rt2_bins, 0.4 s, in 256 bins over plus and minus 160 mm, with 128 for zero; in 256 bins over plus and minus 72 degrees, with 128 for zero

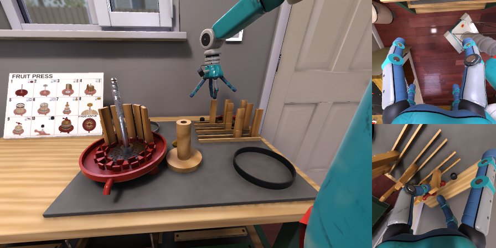R 483 -595 160, -7 -7 -99, 76 -65 -1, 21, tips 0 -17 123, 96 0 109, 0 18 123, -96 0 108. L 411 289 404, 0 0 -100, 0 -100 0, 126, tips 0 73 123, 73 0 123, 0 -73 123, -73 0 123. Base. Head -46 24. Camera 141 -67 298, 63 -66 -41, -72 -70 0

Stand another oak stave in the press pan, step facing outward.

0 127 123 110 127 128 124 211 128 128 128 128 128 128 128 128 128 128 128 128 128 128 128 128 128 128 0 128 128 128 128 128 128 128 128 128 128 128 128 128 128 128 128 128
